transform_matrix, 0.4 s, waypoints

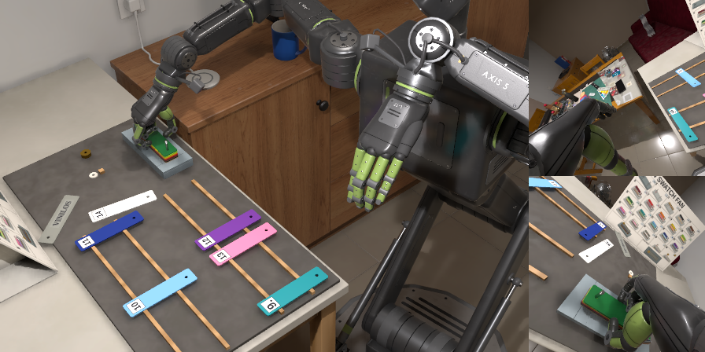R 292 -581 888, -3 -1 -100, 98 -21 -3, 19, tips 17 23 107, 17 69 108, 6 45 63, -10 42 56, -22 42 50. L 365 92 1192, 0 0 -100, -100 0 0, 96, tips 15 12 123, 21 -106 124, 4 -106 125, -13 -107 122, -28 -104 102. Base. Camera 1088 570 1945, -53 -54 -65, -67 74 -6
right matrix: 0.208 0.978 -0.034 0.292 0.978 -0.208 -0.011 -0.581 -0.018 -0.031 -0.999 0.888; gripper: 0.019; thumb: 0.017 0.023 0.107; index: 0.017 0.069 0.108; middle: 0.006 0.045 0.063; ring: -0.010 0.042 0.056; little: -0.022 0.042 0.050
left matrix: 0.001 -1.000 -0.001 0.365 -1.000 -0.001 0.001 0.092 -0.001 0.001 -1.000 1.192; gripper: 0.096; thumb: 0.015 0.012 0.123; index: 0.021 -0.106 0.124; middle: 0.004 -0.106 0.125; ring: -0.013 -0.107 0.122; little: -0.028 -0.104 0.102
base: 0.000 0.000 0.000

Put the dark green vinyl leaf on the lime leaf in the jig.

right matrix: 0.208 0.978 -0.034 0.292 0.978 -0.209 -0.012 -0.581 -0.019 -0.031 -0.999 0.887; gripper: 0.016; thumb: 0.017 0.023 0.106; index: 0.017 0.068 0.108; ring: -0.011 0.042 0.056
left matrix: 0.001 -1.000 -0.001 0.364 -1.000 -0.001 0.000 0.092 0.000 0.001 -1.000 1.192
